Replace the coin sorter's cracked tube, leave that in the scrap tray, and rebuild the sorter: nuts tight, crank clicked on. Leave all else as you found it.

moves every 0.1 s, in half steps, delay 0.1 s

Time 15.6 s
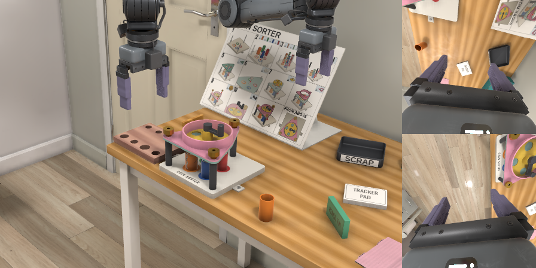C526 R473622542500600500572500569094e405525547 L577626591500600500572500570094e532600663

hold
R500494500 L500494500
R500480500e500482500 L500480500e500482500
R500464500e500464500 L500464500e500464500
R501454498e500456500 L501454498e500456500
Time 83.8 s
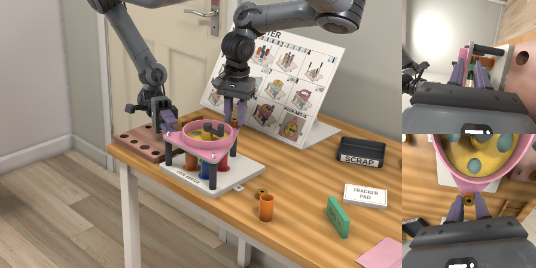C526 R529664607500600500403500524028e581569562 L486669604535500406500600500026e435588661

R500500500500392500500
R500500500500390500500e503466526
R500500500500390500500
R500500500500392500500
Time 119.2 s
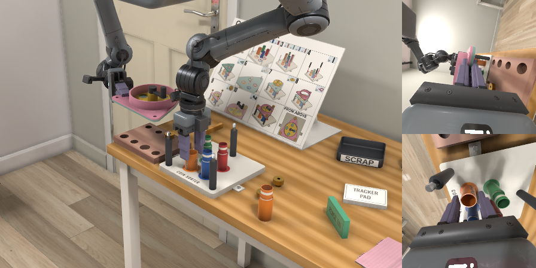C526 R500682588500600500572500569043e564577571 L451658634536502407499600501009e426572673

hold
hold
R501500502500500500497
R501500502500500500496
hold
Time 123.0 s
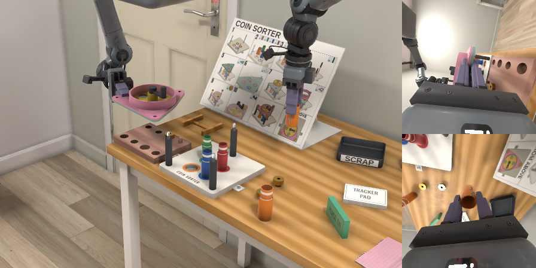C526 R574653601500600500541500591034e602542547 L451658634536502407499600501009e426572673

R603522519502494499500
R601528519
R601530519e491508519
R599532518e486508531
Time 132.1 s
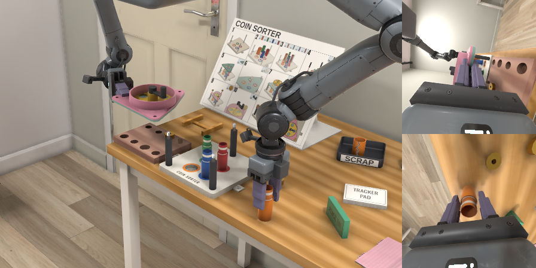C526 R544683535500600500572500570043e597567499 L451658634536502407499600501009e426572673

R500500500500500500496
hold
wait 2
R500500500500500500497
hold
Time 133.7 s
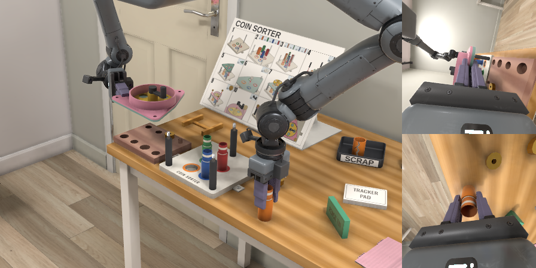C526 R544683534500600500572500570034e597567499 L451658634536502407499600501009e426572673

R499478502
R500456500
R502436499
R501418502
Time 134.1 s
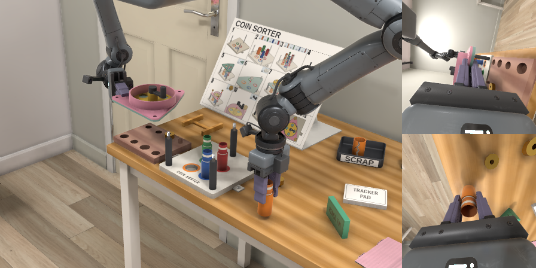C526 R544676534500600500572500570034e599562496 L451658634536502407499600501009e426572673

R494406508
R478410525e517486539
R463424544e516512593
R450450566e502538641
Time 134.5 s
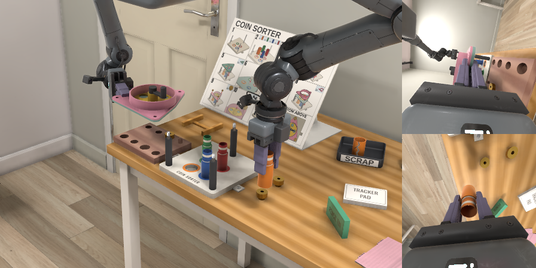C526 R540655540500600501572500570034e602559503 L451658634536501407499600501009e426572673

R439478578e485540683
R430492584e470520704
R431496586500500500500e455490700
R432498582e440470683
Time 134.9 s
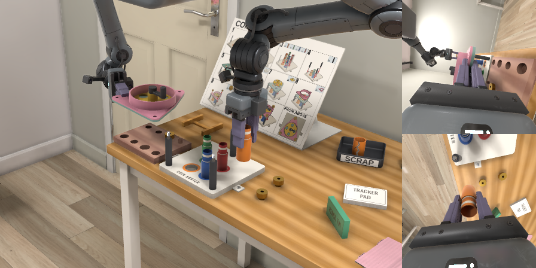C526 R525651558500600501572500570034e596563545 L451658634536502407499600501009e426572673

R433498579e431468653
R432498582e423468626
R432498582e425480596
R432500582e427492573
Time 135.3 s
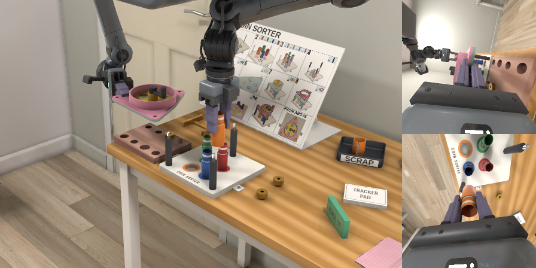C526 R510651575500600500572500569034e579557573 L451658634536502407499600501009e426572673

R436508576e430496559
R453534555e447512534
R475560530
R491574511
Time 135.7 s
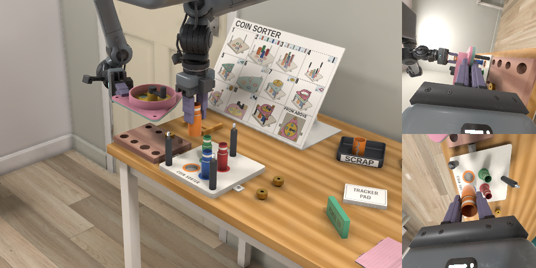C526 R500658588500600500572500569034e567560581 L451658634536502407499600501009e426572673

R499576502
R500572500e490544478
R502564499e495552466
R502548499e496540472
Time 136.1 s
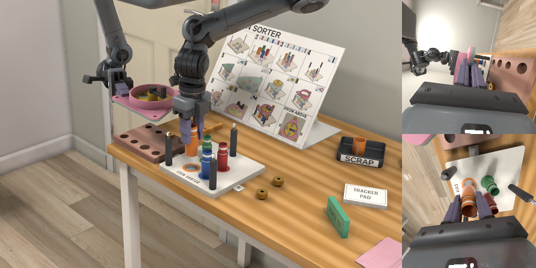C526 R499673588500600500572500570034e564570576 L451658634536502407499600501009e426572673

R502530499e496520487
R501512502
R500502500
hold
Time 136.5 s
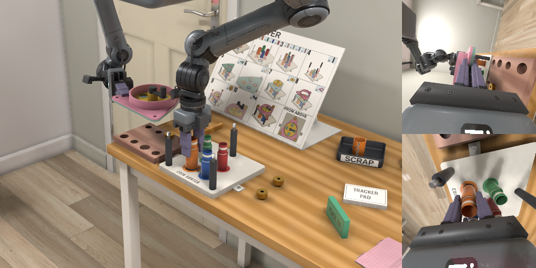C526 R500678588500600500572500570034e564573575 L451658634536501407499600501009e426572673

hold
hold
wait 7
R499504502
R499508502
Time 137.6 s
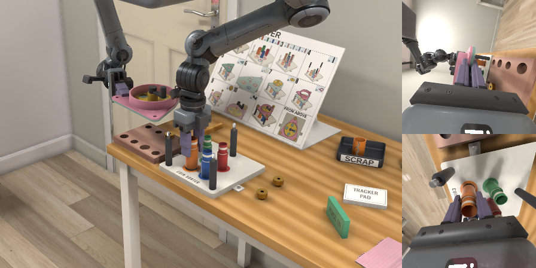C526 R500679588500600500572500570034e564573575 L451658634536502407499600501009e426572673

R500510500
R500510500
R500510500
R498510501
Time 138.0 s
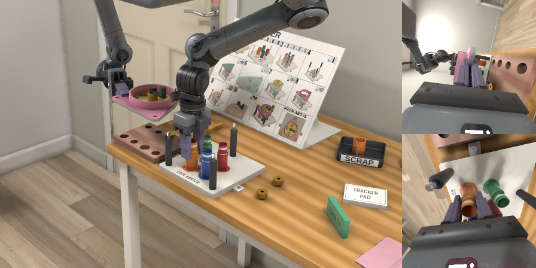C526 R500681588500600500572500570034e563574574 L451658634536502407499600501009e426572673

R500510500
R500508500
hold
R500502500
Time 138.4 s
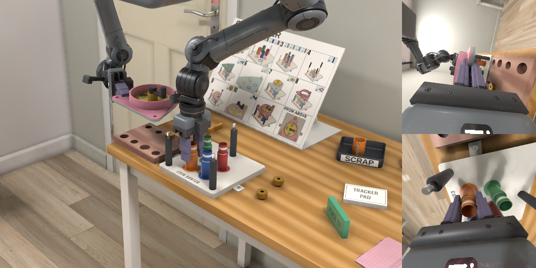C526 R499682588500600500572500570034e563574574 L451658634536502407499600501009e426572673

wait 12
R500502500500500500509
hold
hold
hold
hold
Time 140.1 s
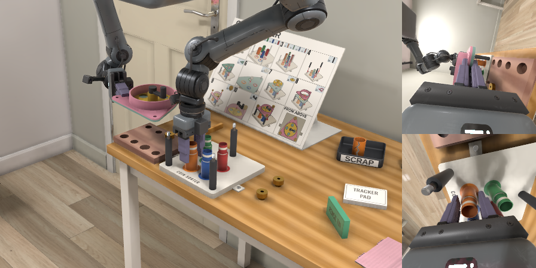C526 R499683588500600500572500570043e562575574 L451658634536502407499600501009e426572673

R500492500
R500482500
R502466501
R501448502
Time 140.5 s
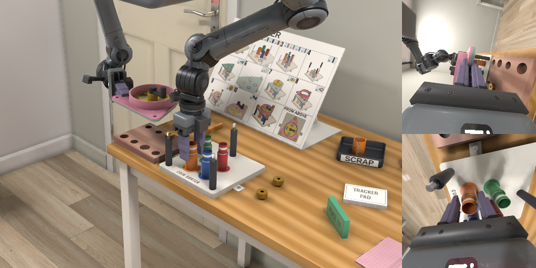C526 R500677588500600500572500569043e564573575 L451658634536502407499600501009e426572673

R502426501
R508412498500498500500
R537426490500492500500 L505496496
R571456480499484498500 L510496491
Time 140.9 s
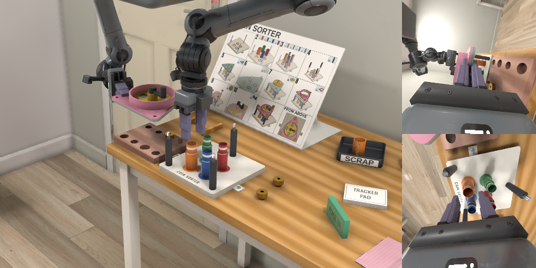C526 R503662587500600501570500571043e571564576 L451658634536502407499600501009e426572673

R592482474498478499500 L519498480
R598498472498476501500 L529498469
R600502472500478500500 L541496455
R600502470500478500500 L553496445497500497500
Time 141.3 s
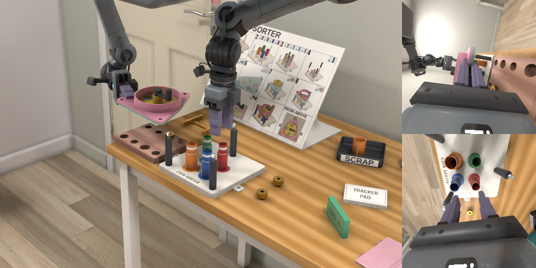C526 R524659581500600500557500582043e588555565 L458658627536502407498600501009e424573672

R598502470500476500500e567466421 L561496437
R601504474500476500500e561478406 L569496427
R596512473500476500500e549490401 L572496424e495524481
R592526474500476500500e537502402 L574496423e504526478
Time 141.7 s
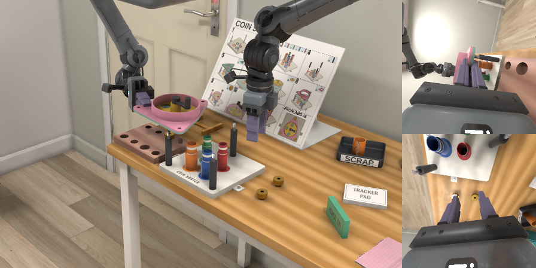C526 R546661575500600500541500591043e601550545 L473659612536502407498600501009e421577668

R571552480500480500500e516518433 L569496428e510530476
R544578487500486500500 L564496432
R517582495500490500500 L553498444
R504572499500492500500 L541500455
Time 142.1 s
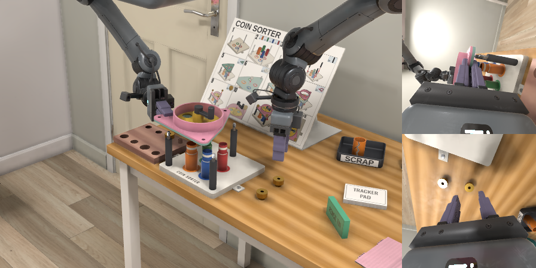C526 R557676572500600500530500595043e602556536 L487659598536502407498600501009e424584663

R500552500 L527506471
R498532501 L513514486
R501516502 L503516497
L500512500
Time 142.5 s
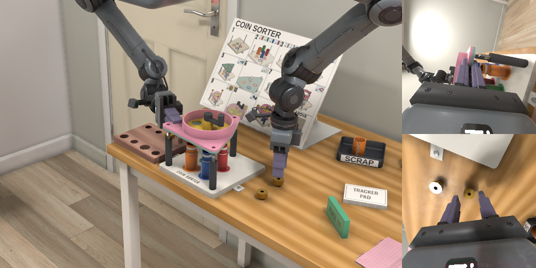C526 R557684572500600500528500596043e599561538 L490662594536501407498600501009e427587660

L500510500
L502508499
L500508500
L500506500
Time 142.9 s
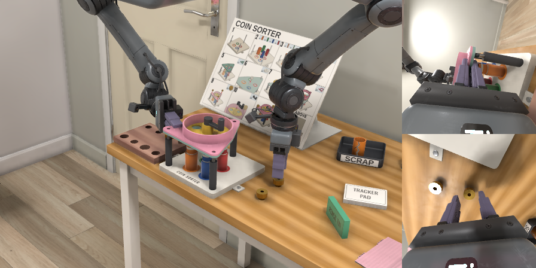C526 R557684572500600500528500596043e599561538 L490664594536501407499600501009e429588659

L500504500
hold
hold
hold
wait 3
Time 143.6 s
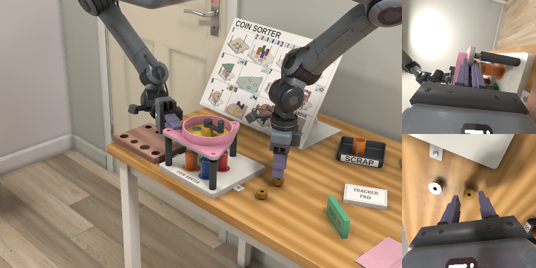C526 R557684572500600500528500596043e599561538 L490665594536501407498600501009e430589659

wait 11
R500508500 L500502500
R501518502500504500500 L500506500
R500524500 L500508500
R498526501 L500510500
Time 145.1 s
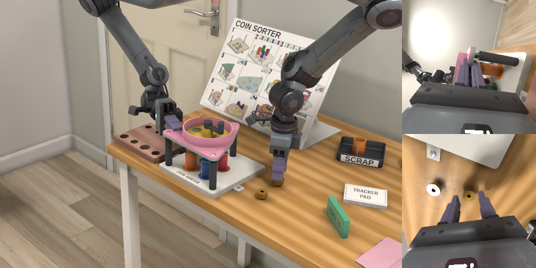C526 R557688572500600500530500595043e598563538 L490667594536501407498600501009e431590658

R498524501 L500510500
R500518500 L500508500
R502510499 L502504499
R500504500 L500502500
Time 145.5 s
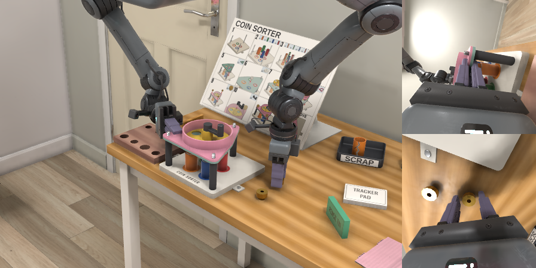C526 R557691572500600500530500595043e596566539 L490669594536500407500600500009e434591657

hold
R500500500500500500460 L500500500500500500517
R500500500500500500460
R500498500500500500460
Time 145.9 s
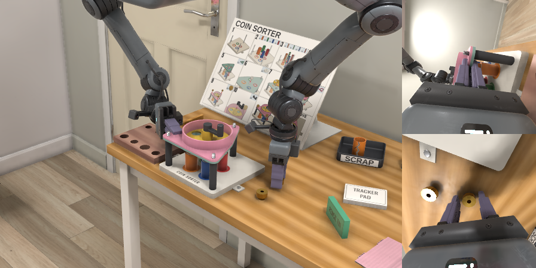C526 R557692572500600500530500595030e596566539 L490669594536500407500600500009e434591657

R500498500500500500462
hold
hold
hold
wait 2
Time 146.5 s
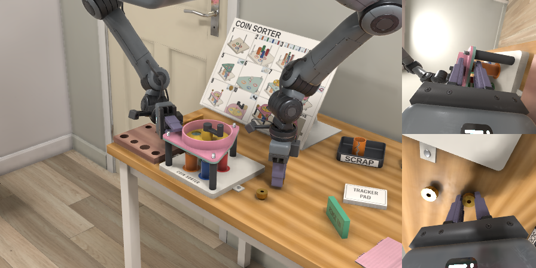C526 R557691572500600500530500595028e596566539 L490669594536500407500600500026e434591657

hold
R500494500 L496500509
R500484500 L491500521
R501470502500498500500 L486500539
R502454499500494500500 L479500552504502501516
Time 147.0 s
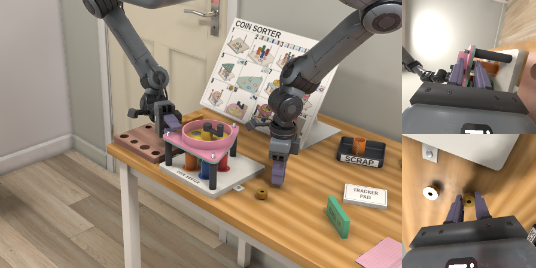C526 R557688572500600500529500596028e598563538 L489669598536500407500600500026e434590659

R502438499500492500500 L479498552519510507500
R501426502500488500500 L481496543534516511500
R499418504500486500500 L481494536543520513500
R493416506500484500500 L482494530547522512500
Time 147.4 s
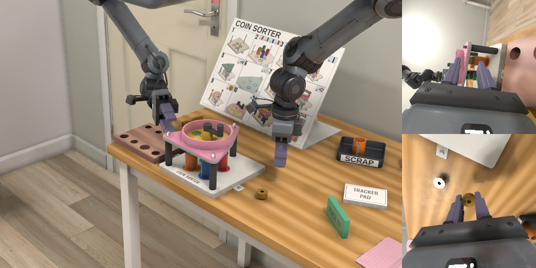C526 R557670573500600501519500598028e603553537 L483668609523528407493596527042e429580668

R483426519499478498500 L484494532548524509500e487440543
R471442537498474499500 L484494532548524507500
R457466554498472501500 L485498535547522505500
R450484560500470500500 L488504532547520505500
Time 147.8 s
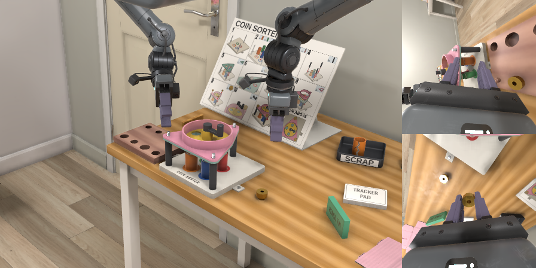C526 R549659582500600500499500600028e602547546 L480667616506561421496579561042e427568676

R447496563500468500500 L494516529549520503500
R446498567500470500500 L500526529550520500500
R446498565500470500500 L504532530549518498500
R446496565501470502500 L506532529551518496500
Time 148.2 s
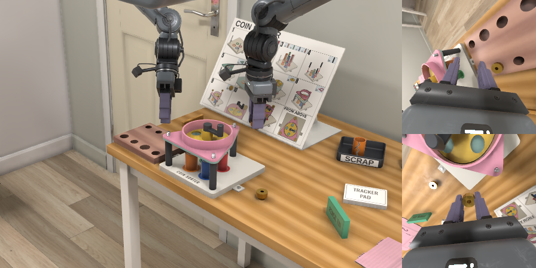C526 R539658594500600500478500598028e592548563 L480672622497584445505555583042e429565678

R450496560500472500500 L504530530550518494500
R457500554500474500500 L507528531550518492500e529504500
R469508538500476500500 L509528531550518492500
R486514518502478499500 L510524528545518491500
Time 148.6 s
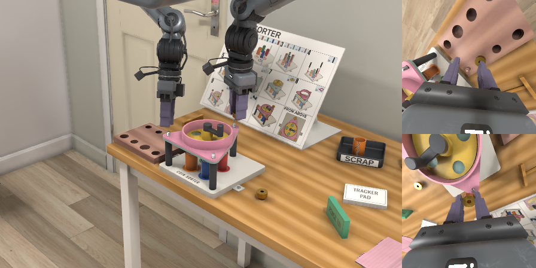C526 R529659606500600500459500591028e582549574 L482678629496598481520519596042e435566678

R495516505502482499500 L506518521533514493500
R499512502500488500500 L504512515523508493500
R501506502
hold
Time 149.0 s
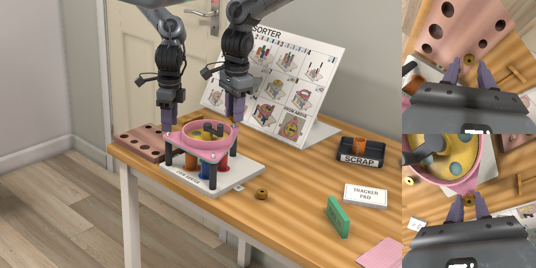C526 R529661607500600500450500587028e581549575 L482681632500600500527500596042e437568677

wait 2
R500502500
R500506500
R499510498
R499510498
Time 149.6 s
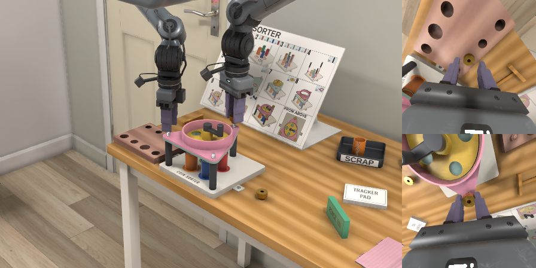C526 R529662607500600500450500587028e580550575 L483681632500600500527500596042e437568677

R500508500
R500508500500506500500
R500504500500544500500
R500502500500584500500
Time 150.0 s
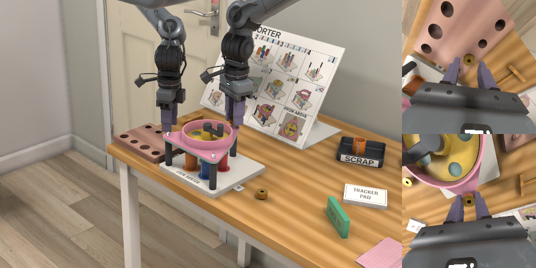C526 R529664606500600500463500593028e580553574 L483681632500600500527500596042e437568677

R500502500500600500500
R500502500500602500500
R500502500500604500500
R500502500502604499500
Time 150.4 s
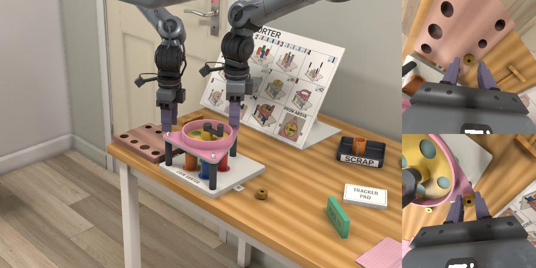C526 R529664607500600500529500596028e582560569 L483681632500600500527501596042e437568677

R500502500500604500500
R500502500500604500500
R500500500502602499500
R499500498500602500500
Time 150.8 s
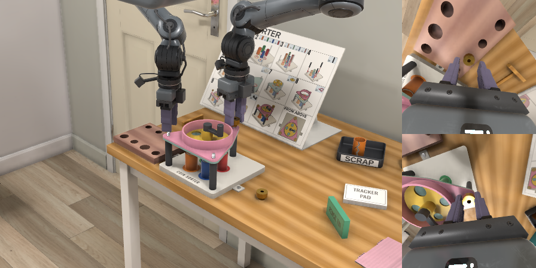C526 R529664607500600500589500546028e582567563 L483681632500600500527501596042e437568677

R499500498500604500500e496522485
R499500498500604500500e499506496
R499500498500602500500e499496504
R499500498500602500500e498500501
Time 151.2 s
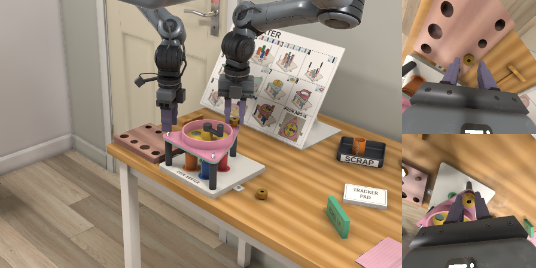C526 R529664607500600500595500469028e581570562 L483681632500600500527500596042e437568677

R499500498500602500500e498502501
R498500499500604500500e498502501
R498500499500604500500e499496504
R498500499500602500500
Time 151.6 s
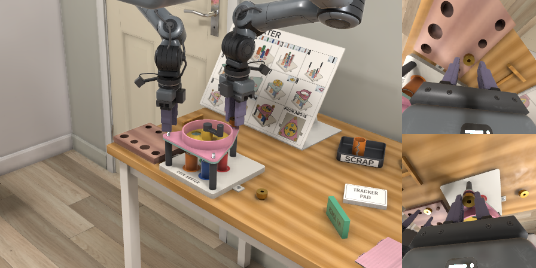C526 R529664607500600500545500411028e581569562 L483681632500600500527500596042e437568677

R498500499500602500500e498502501
R498500501500604500500e499498504
R498500501500604500500e499498504
R498500501500604500500e498502499
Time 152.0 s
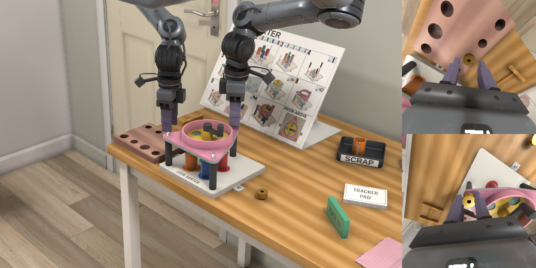C526 R529664606500600500468500405028e581570561 L483681632500600499527501596042e437568677

R498500501500602500500e498500501
R498500501500602500500e499496504
R498500501500604500500e500502500
R498500501500604500500e499502498
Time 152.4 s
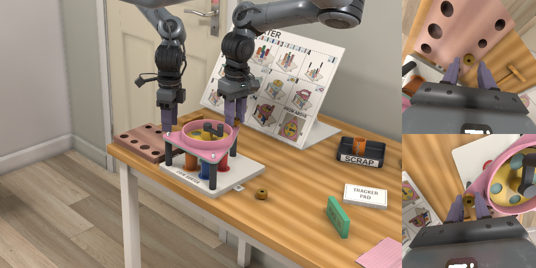C526 R529664606500600500410500456028e581570561 L483681632500600500527501596042e437568677

R499500502500602500500e499504498
R499500502501602502500
R499500502500604500500e495524483
R501500502500596500500
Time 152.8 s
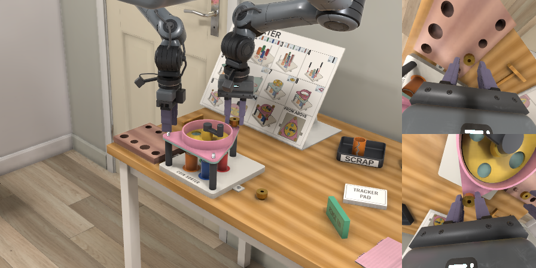C526 R529664606500600500406500533028e580573560 L483681632500600499527501596042e437568677

R501500502501560502500
hold
hold
hold
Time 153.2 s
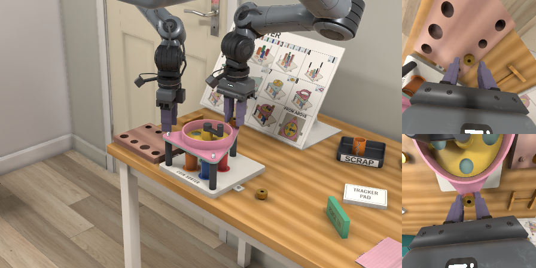C526 R529664606500600500424500564028e580575558 L482681632500600500527501596042e437568677

R501500502500500500510
hold
hold
hold
R500500500
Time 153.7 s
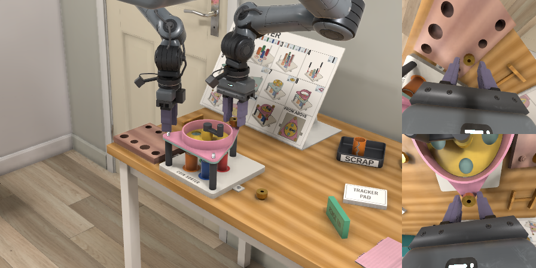C526 R529664607500600500424500565038e579575558 L483681632500600500527500596042e437568677

hold
R499500498500474500500
R500500500500430500500
R500500500500400500500e510470520
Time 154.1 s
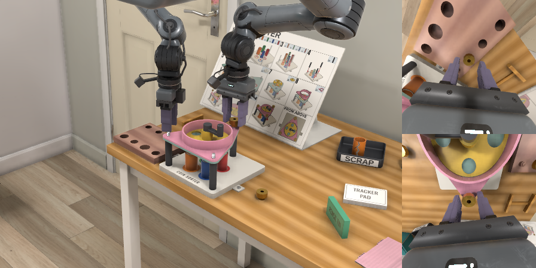C526 R529664606500600500410500543038e580574559 L483681632500600500527501596042e437568677

R500500500500392500500
R500500500500392500500
R500500500500392500500e507466523
R500500500500390500500
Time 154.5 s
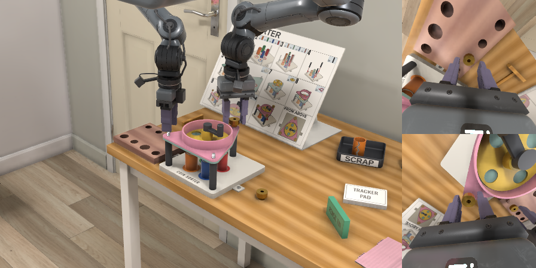C526 R529665606500600500407500463038e582567564 L482681632500600500527501596042e437568677

R500498500498390501500
R500500500498392501500
R500500500500392500500e499462525
R500500500500392500500
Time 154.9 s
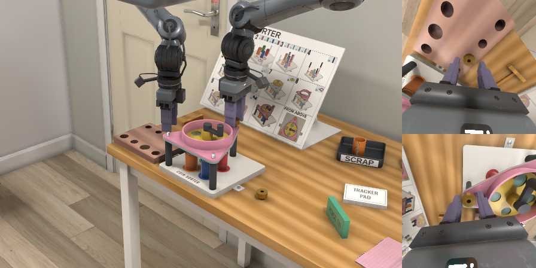C526 R529664606500600500466500406038e582559570 L483681632500600500527500596042e437568677

R500500500500392500500
R500500500500390500500e494460529
R500498500500390500500
R500498500500392500500 L501500502
